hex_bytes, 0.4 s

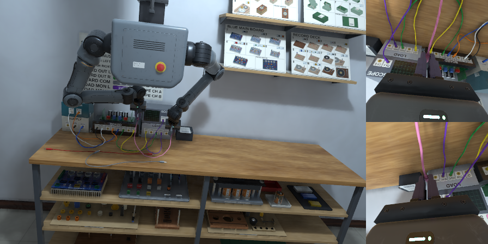R -2 634 1644, -3 79 62, -100 1 -6, 10. L -225 547 1618, -3 91 42, -100 0 -7, 10. Base. Camera 1549, 4 32 95, 99 -11 0

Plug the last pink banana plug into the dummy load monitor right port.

6B17A0B6F805819810FFD5B480B9048047FA820FFF7FF7FC800
